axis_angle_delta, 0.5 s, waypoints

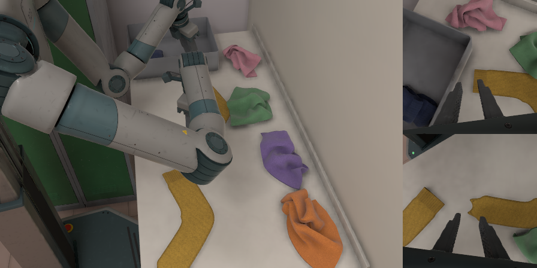R 491 -5 110, 0 0 -100, 70 72 0, 41. L 591 359 138, 26 12 -96, 42 -91 0, 34. Base. Camera 258 -855 1029, 20 65 -73, 95 -30 -1

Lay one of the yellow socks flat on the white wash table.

right position: 1.8 2.9 -6.0; rotation: -0.32 -0.67 -0.67 0.4
left position: 1.4 -2.2 -8.3; rotation: -0.20 0.61 -0.77 19.6; gripper: 3.0
base: 0.0 0.0 0.0
